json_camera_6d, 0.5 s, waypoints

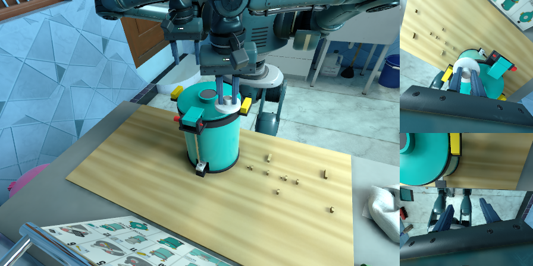R -41 -239 685, 9 71 70, -98 -6 18, 60. L 65 -82 492, 9 72 69, -99 0 13, 20. Base. Camera 583, -9 -71 -70
{"right": {"position": [-0.041, -0.239, 0.685], "rotation": [-0.172, 0.700, -0.693, -0.981, -0.061, 0.183], "gripper": 0.060}, "left": {"position": [0.065, -0.082, 0.492], "rotation": [-0.097, 0.695, -0.712, -0.991, -0.001, 0.134], "gripper": 0.020}, "base": [0.000, 0.000, 0.000]}

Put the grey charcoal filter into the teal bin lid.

{"right": {"position": [-0.040, -0.239, 0.684], "rotation": [-0.173, 0.700, -0.693, -0.981, -0.061, 0.183], "gripper": 0.060}, "left": {"position": [0.023, -0.132, 0.553], "rotation": [-0.167, 0.697, -0.697, -0.982, -0.053, 0.183], "gripper": 0.001}, "base": [0.000, 0.000, 0.000]}
